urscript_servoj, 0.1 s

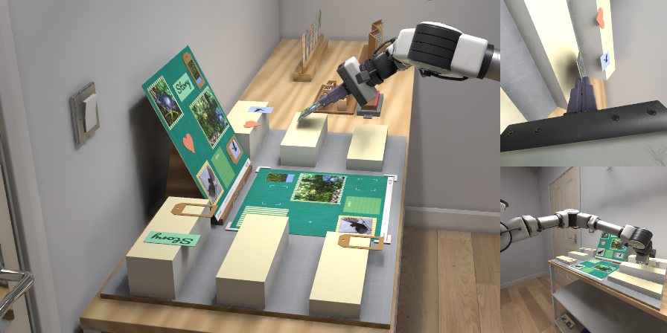R joints 3 107 108 96 133 75 -12, 775 -428 131, 81 -14 -57, 56 -11 82, 0. Torso joints 613. Base. Camera 870 1349 746, 5 -91 -41, -100 -4 -3
servoj([0.0540, 1.8595, 1.8840, 1.6833, 2.3192, 1.3106, -0.2175])
rq_move(255)
set_torso([0.613])
set_base([0.000, 0.000, 0.0000])

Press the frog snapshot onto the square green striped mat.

servoj([-0.0898, 1.9084, 1.8261, 1.7451, 2.2330, 1.2534, -0.1316])
rq_move(254)
set_base([0.000, 0.000, -0.0001])
